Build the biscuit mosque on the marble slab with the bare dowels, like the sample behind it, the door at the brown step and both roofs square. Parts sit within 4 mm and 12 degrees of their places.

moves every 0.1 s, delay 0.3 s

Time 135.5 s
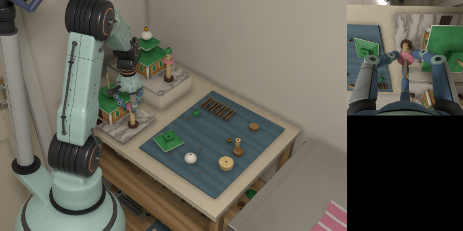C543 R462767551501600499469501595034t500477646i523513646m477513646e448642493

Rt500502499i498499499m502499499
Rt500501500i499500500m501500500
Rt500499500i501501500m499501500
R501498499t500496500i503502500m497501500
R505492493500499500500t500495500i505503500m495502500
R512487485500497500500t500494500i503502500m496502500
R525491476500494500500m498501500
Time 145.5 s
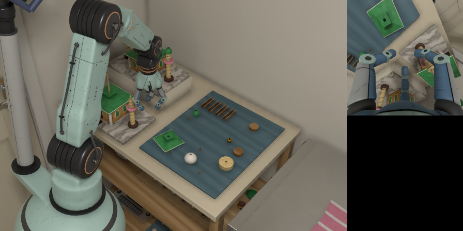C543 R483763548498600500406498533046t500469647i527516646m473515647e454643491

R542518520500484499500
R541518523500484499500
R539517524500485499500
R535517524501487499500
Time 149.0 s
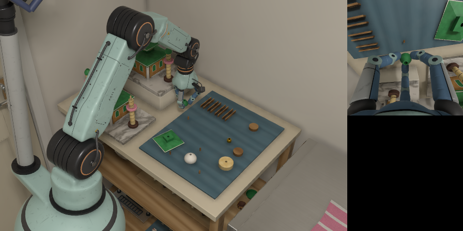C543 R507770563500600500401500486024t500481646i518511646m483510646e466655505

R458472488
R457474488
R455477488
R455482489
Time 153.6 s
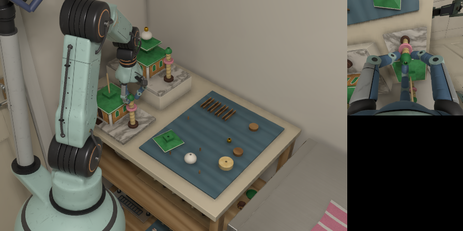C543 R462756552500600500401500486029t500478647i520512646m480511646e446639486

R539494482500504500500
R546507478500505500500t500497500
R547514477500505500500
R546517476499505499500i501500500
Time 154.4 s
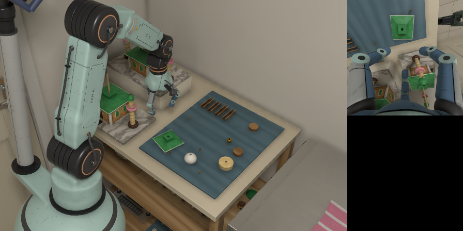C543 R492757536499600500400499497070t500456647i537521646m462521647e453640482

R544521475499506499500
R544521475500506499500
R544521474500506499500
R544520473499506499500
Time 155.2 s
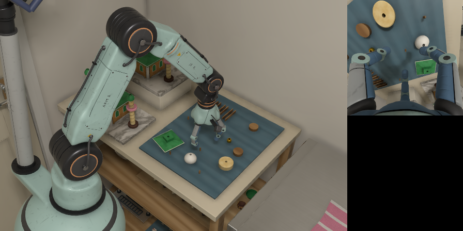C543 R530774513499600500401499516070t500456647i537521646m462521647e477650486

R521513483
R512509490
hold
hold
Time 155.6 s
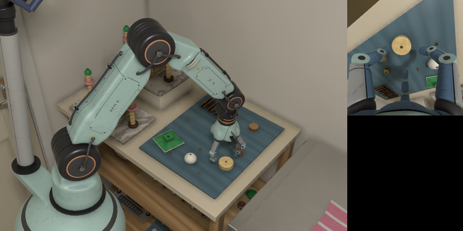C543 R544780503499600500402499520070t500456647i537521646m462521647e487656484

R499499500500501500500
hold
R500501500t500504500i497498500m503498500
R500509500t500505500i496498500m504498500
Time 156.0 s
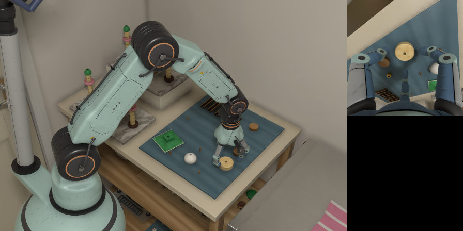C543 R545781502499600500402499520070t500456647i537521646m462521647e487657484

R500518500t500505500i496498500m504498500
R500519500t500505500i496498500m505498500
R500516500t500505500i496498500m505498500
R500510500t500505500i496498500m504498500
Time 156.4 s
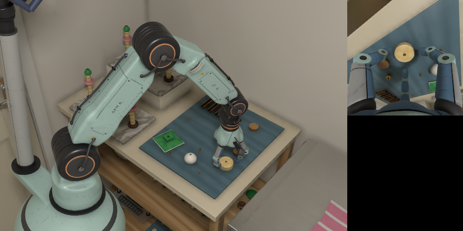C543 R545785502499600500402499521063t500461647i534520646m465520647e489659484

Rt500505500i496498500m504497500
R500500500t500505500i496498500m504497500
Rt500505500i496498500m504497500
Rt500503500i496497500m504498500
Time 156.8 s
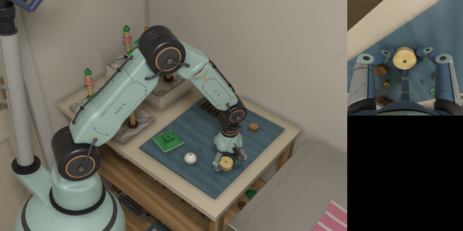C543 R545790502499600500402499521052t500467647i530517646m470517647e492662485

Rt500503499i497498499m504498499
Rt500504498i496497498m505497498
hold
Ri496498499
Rt500503499m504498499
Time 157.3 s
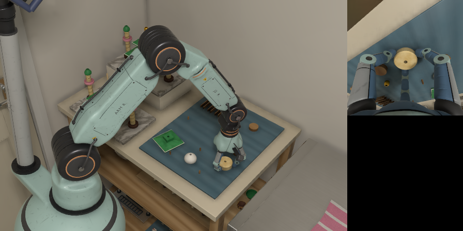C543 R545790502499600500402499521047t500469647i528516647m473516647e492661485

hold
hold
R493488504
R484476510
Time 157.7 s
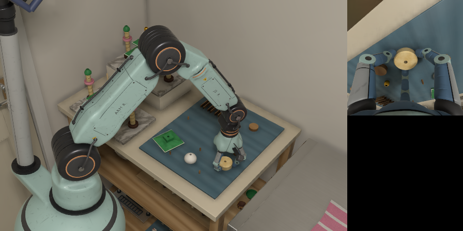C543 R545790502499600500402499521047t500470646i528517646m473516647e492661485

R473470517
R465471521
R462473524
R461474525
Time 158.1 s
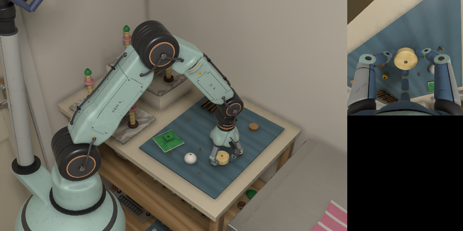C543 R538781506500600500402500521047t500470646i528517646m473516647e484655485

R460475525
R459476525
R459477526
R459478526
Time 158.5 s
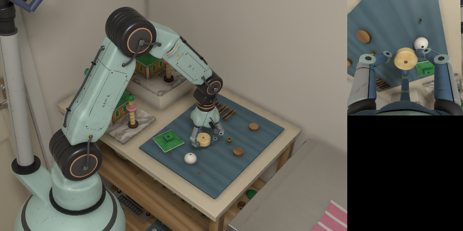C543 R521770517500600500402500521047t500470646i528517646m473516647e469646485

R459478526
R459479526
R459479527
R459480527
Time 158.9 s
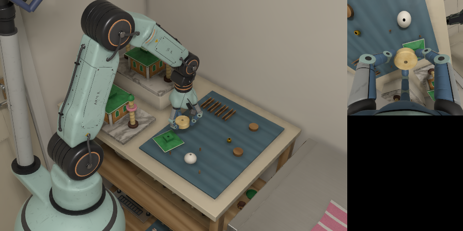C543 R503760528500600500402500521047t500470646i528517646m473516647e457641483

R459480527
R459481527
R458481528
R458482528
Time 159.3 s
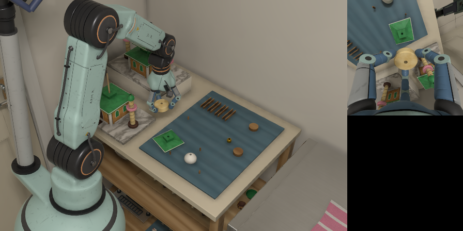C543 R485751540500600500402500521047t500470646i528517646m473516647e449638480

R458482529
R458483529
R457484529
R457486528
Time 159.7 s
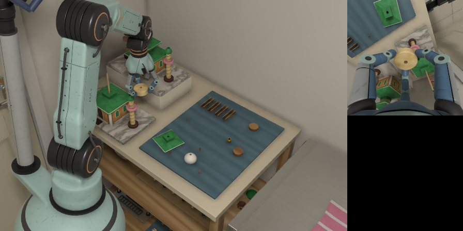C543 R467743552500600500402500521047t500470646i528517646m473516647e445638481

R460489527
R463492526
R470498521
R479504514
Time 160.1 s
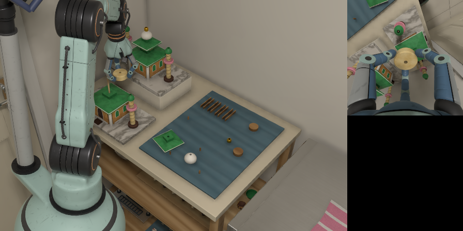C543 R449737565500600500402500521047t500470646i528517646m473516647e442639486

R489504507500500500500
hold
hold
hold
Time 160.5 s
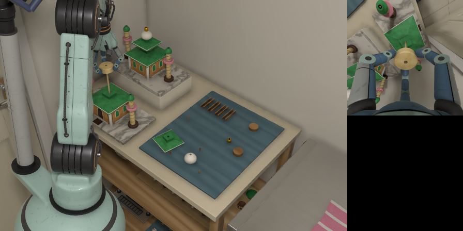C543 R440737571500600499402500521047t500470646i528517646m473516647e440641492

R501506500500499501500
R502511499499499502500
R502512499
R501512500
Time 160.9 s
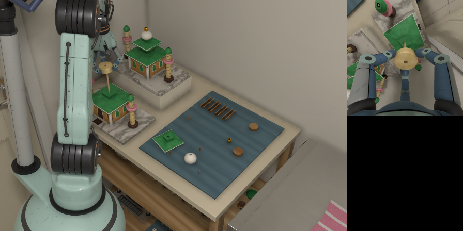C543 R440738571500600499402500520047t500470646i528517646m473516647e440641492

R500519500
R500526500
R500530500
R500530500
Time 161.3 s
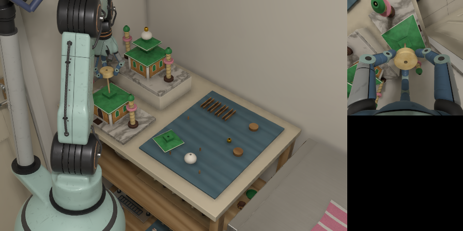C543 R440744571498600499402499520047t500470646i528517646m473516647e441642495

R500530499
R500529499
R500520500
R500509500
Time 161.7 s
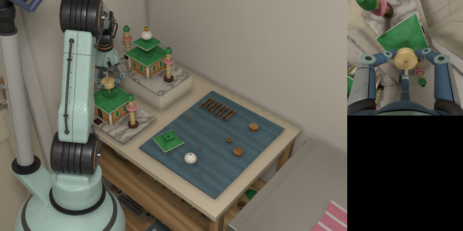C543 R440757571498600498402499520047t500470646i528517646m473516647e441645501

hold
hold
hold
Rt500502500i497498499m503498499
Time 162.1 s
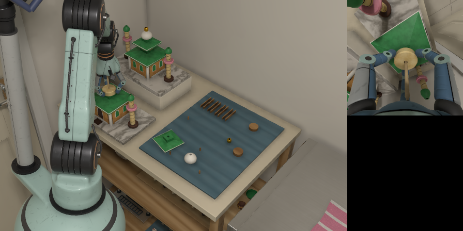C543 R440763571498600499402499520047t500470646i528517646m473516647e441647504

Rt500501500i499499500m501499500
Rt500499500i501501500m499501500
R500497500t500497500i503502500m497502500
R503484498500501500500t500495500i504503500m495503500
R508471494500503500500t500495500m496502500
R518467485500508500500i502501500
